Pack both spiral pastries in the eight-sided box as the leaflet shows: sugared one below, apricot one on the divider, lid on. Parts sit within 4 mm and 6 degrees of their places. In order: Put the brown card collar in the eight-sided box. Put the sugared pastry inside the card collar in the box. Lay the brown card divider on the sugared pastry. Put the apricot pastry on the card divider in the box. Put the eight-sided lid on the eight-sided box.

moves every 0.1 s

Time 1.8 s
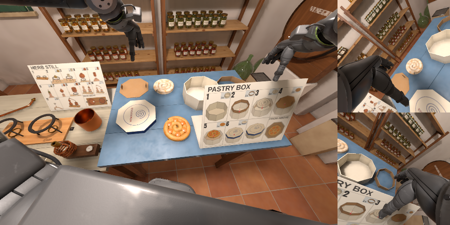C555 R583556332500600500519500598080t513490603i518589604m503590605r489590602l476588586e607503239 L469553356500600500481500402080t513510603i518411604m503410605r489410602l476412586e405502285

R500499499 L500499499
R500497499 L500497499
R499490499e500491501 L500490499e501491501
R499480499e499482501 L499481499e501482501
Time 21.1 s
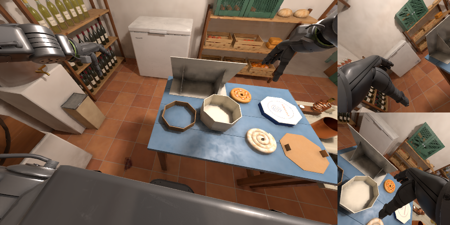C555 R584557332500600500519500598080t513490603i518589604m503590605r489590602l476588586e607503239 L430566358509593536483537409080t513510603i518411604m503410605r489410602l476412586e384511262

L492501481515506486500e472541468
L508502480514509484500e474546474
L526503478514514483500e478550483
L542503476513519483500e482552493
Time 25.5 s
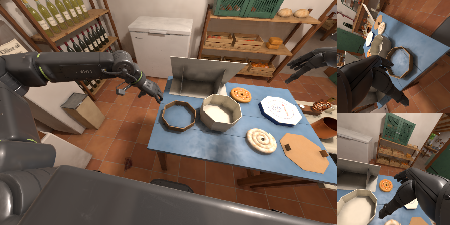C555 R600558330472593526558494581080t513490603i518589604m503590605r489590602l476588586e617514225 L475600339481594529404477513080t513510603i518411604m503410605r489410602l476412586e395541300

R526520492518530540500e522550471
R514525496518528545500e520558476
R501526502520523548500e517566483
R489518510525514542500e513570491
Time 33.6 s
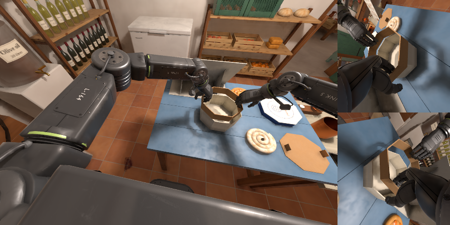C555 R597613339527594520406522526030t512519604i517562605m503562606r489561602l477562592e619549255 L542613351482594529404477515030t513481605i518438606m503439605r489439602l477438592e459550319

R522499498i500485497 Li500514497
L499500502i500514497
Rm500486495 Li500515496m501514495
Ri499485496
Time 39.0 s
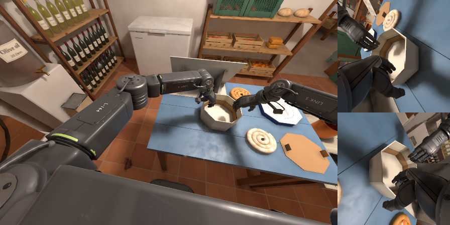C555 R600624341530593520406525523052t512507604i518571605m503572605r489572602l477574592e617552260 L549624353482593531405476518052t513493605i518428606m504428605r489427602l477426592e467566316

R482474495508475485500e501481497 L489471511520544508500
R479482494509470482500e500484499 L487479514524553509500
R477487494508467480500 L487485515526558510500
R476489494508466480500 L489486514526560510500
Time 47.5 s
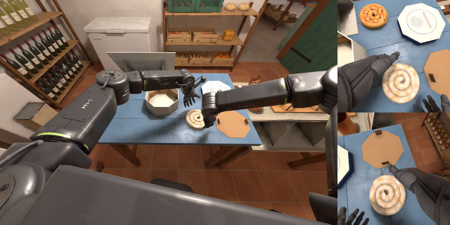C555 R546627335482570569560563451021t557574573i526603597m505612600r483606596l462589583e590539287 L538627349550570449511437423023t558426573i526395594m504387600r483394595l463410583e452565319

R500510498501499500500i500503497 L499510498
R500517498i500503497e501519502 L500517498
R500520499i500503497e502525502 L500520499
R500521499i501503497e501524502 L500521499
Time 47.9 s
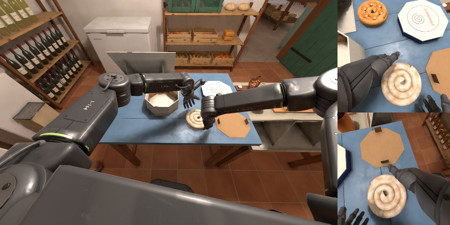C555 R546631335482570569560563452021t557574573i526604597m505612600r483606595l462589583e591544288 L538631349550570449511437423023t558426573i526395594m504387600r483394595l463410583e453567318

R499520500i501503497 L500520498
R498516501i501503497 L501516495
R496508504i500502497 L502509492
R494502507i500502497 L504503490
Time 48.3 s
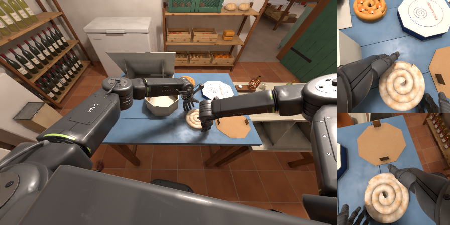C555 R546637336482570569560563452022t557574573i526604597m505613599r483606595l462589583e590549289 L539637348550570449511437423023t558426573i526395594m505386599r483394595l463410583e454570317

R494500509i500502497 L505501489m500501500
R495500508501500500500i500503497 L505500490499500499500
R497499505503500501500 L503499494497500498500m499503502
R499496501505500503500i500502498 L501495497494500497500m499505503r501502502
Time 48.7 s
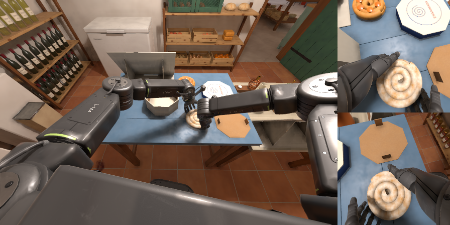C555 R544637338482570569561563452024t557574573i526605596m505615598r482608594l462589583e588549290 L540637346550570449511437423025t558426573i526394594m505383597r482391593l463410583e454570318

R500490499509500506500i501503496m499497502r501497502 L500490499491501495500m499506504r501503503
R501482497511500507500i501502496m499496503 L499482501489501494500m499507504r501505504
R502473496512500508500i501502495r501495503 L498474501488500493500m499507505
R502465495512498508500i500502497m500494504 L497466501488498493500m499508505r502506504
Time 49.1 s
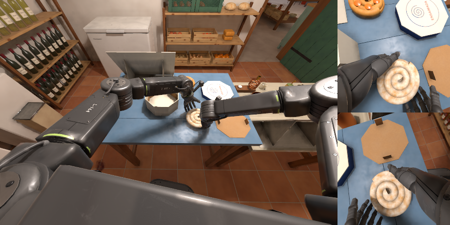C555 R545632337478561576556572458025t557574573i527606593m504616597r482609593l462589583e593547286 L539632347553562442507429430024t558426573i526395594m505384597r482391594l463410583e453571317

R503459497511494507500i500499501r502494504e525480479 L497460501488495493500r502506504
R504463499510489507500m500493505r502493505 L496462500489490493500m500508505r502507504
R505474502509484506500m500492505e528495474 L495473499491485494500m500508505
R505486505507480505500r501492505e526504475 L495486496493481495500m500508505
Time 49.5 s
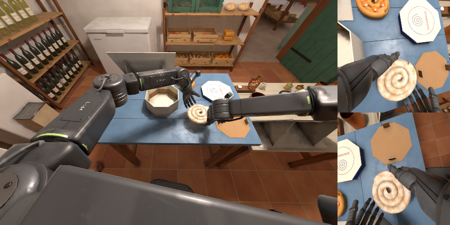C555 R546621337466551579554579472024t557574573i527606594m505616598r483609593l462589583e602542278 L538620348564551442509421440023t558426573i526395594m505386598r483393594l463410583e448568319

R505493507504478503500m500491505r501492505e521508479 L496494495496479497500m499508505r501507504
R505496509503477502500r501491505e517507482 L497497493498478498500m499509505
R504497509502477502500m500491505e514505485 L497498493498478498500m499509506r501507504
R503498509502477502500m500492505r501492505e511504488 L498498492498478498500
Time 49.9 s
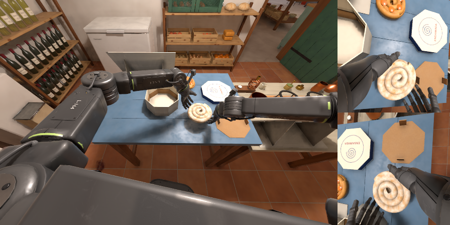C555 R548619338445549568558581488023t557574573i527605594m505613599r483607595l462589583e609544271 L536619348577549460523419445023t558426573i526395594m505387599r483393595l463410583e441565319

R503498509502477501500e509505490 L498498491498478498500r501507504
R502498510502477501500e505504494 L499498492499477498500
R501498510501477501500e503503496 L500498492499477498500
R500497510501477502500e501506499 L500499492499477498500m500508504e499495501
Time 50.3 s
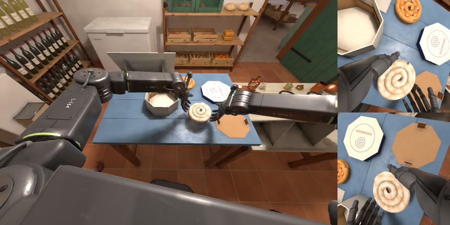C555 R549619341431549553559581502022t557574573i527605594m505613600r483606596l462589583e611545269 L536619348585549479535419452023t558426573i526395594m504387600r483394595l463410583e437563319

R500497510501476502500e500508501 L501498492499478498500m500508504
R500498510501476502500 L502498492499478498500
R499498510502477502500r500493503 L502499492499478498500
R498498510501477502500r500494503 L503499492500477498500
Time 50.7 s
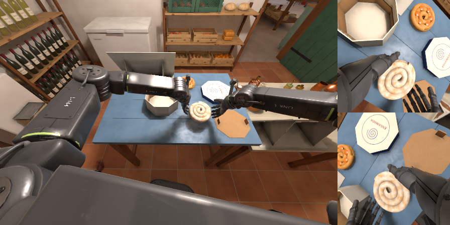C555 R550619344418549529555581520022t557574573i527605594m505612600r483605596l462589583e611547269 L535619346587548505547419465022t558426573i526395594m504388600r483395596l463410583e437561319

R497498510501477502500 L503499493500477498500m500506503r500504503
R496498509501477502500r500495503 L504498493500477498500
R496498509501477502500 L504498493500477498500
R496498508501478502500m500495503r500495503 L504498494500478498500
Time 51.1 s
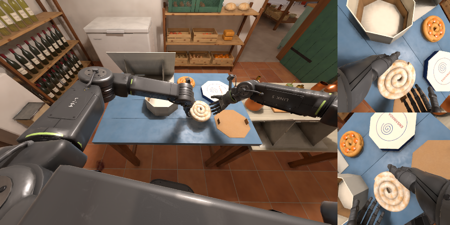C555 R551619347413549509549581532022t557574573i527605594m504612601r483605596l462589583e609552272 L535619345584548526554419477022t558426573i526395594m504388600r483394596l463410583e441563319

R495498507500479502500 L504498494500479498500m500505503r500504502
R495498506500482502500 L504498496500482498500e517502500
R495499504500485501500m500496502r500496502 L504498496501486499500e516496501
R495499502500490501500 L503499498501490499500m501504503e512494501
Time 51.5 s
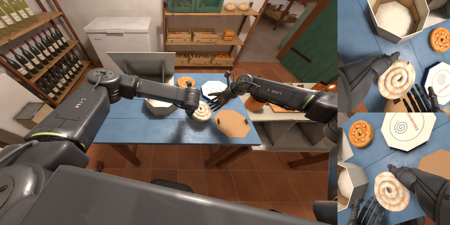C555 R550619349413548487539581544022t557574573i527605594m504611601r483605596l462589583e605556276 L536619344575548546557419492022t558426573i526395594m504388600r483395596l463410583e446563319

R495499500500494501500
Rm501497502r500497502 Lm501504502r500503502
hold
Rm501497502
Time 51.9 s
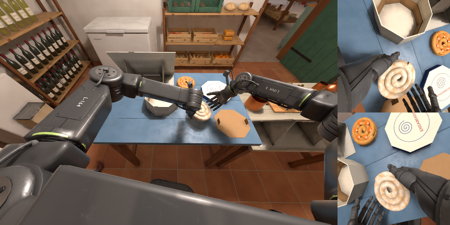C555 R550618350414548482536581546022t557574573i527605594m504612600r483606595l462589583e604556277 L536619344572548550558419494022t558426573i526395594m505388600r483394596l463410583e448562319

Lr500503502
R497500498 L501499500r500503501
R495507497501500498500 L502507500499500502500
R493515496503500494500m501497502 L504515501498500505500
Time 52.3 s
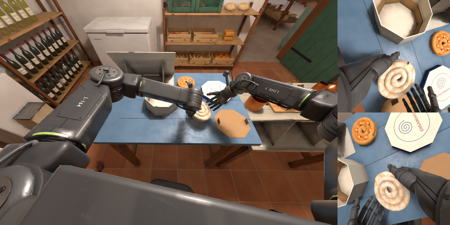C555 R550619350414549483537581546022t557574573i527605594m505612600r483606596l462589583e604557277 L537619344572549549559419494022t558426573i526395594m505388600r483394595l463410583e449562319

R491522496504500492500 L505521501497500508500m500503502
R491523496505500491500 L506523501496500509500
R491523495505500490500e492498508 L506522501496500510500
R491521495505500490500e491496508 L506521501496500510500r500503502e526503496
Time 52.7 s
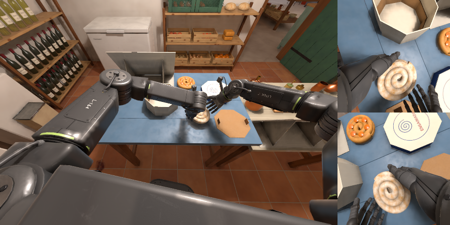C555 R548627349420559486546574550022t557574573i527605594m505612600r483606596l462589583e602556278 L538628344566559547567426498022t558426573i526395594m504387600r483394595l463410583e456565318

R492518495504500492500m501497501e491497508 L505518501497500508500e523500496
R493515496503500494500 L504515501498500506500e520499496
R495513497502500496500r500497502 L503513501499500504500e515502496
R495511498 L502511501e510504497
